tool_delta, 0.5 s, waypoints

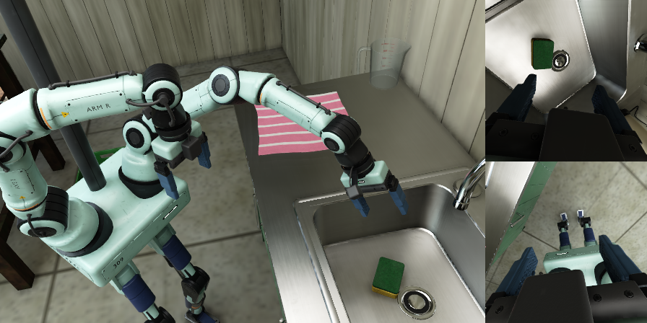R -183 579 591, 0 100 0, -59 0 -81, 94. L 244 741 597, 44 87 -23, 76 -50 -41, 85. Camera 1733, -8 68 73, 99 12 0

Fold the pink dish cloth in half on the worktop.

R500500500500500500500 L510492479500500500500
